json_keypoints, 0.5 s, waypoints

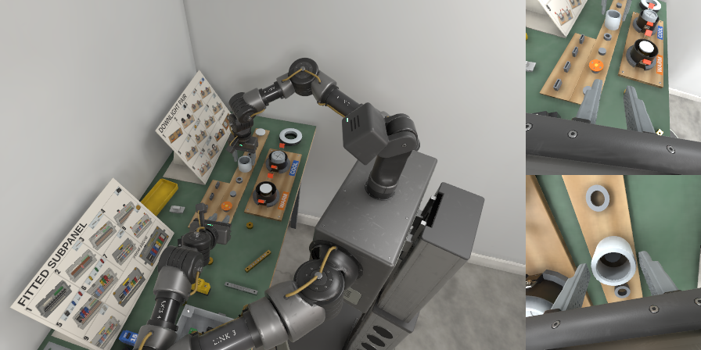R 605 -195 44, 0 0 -100, 96 28 0, 65. L 449 145 160, 30 -78 -54, -93 -36 0, 30. Base. Camera 5 557 1024, 37 -55 -75, -84 -54 -2
{"right": {"points": [604.8, -195.0, 163.9, 563.8, -206.7, 43.9, 646.0, -183.1, 44.0]}, "left": {"points": [413.0, 239.0, 225.4, 426.1, 136.2, 160.1, 472.6, 154.2, 160.1]}, "base": [0.0, 0.0, 0.000]}

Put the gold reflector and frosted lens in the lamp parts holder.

{"right": {"points": [605.5, -195.0, 188.9, 564.0, -207.1, 69.1, 645.8, -182.7, 68.8]}, "left": {"points": [411.9, 238.9, 226.6, 425.6, 136.0, 161.4, 472.0, 154.3, 161.2]}, "base": [0.0, 0.0, 0.001]}
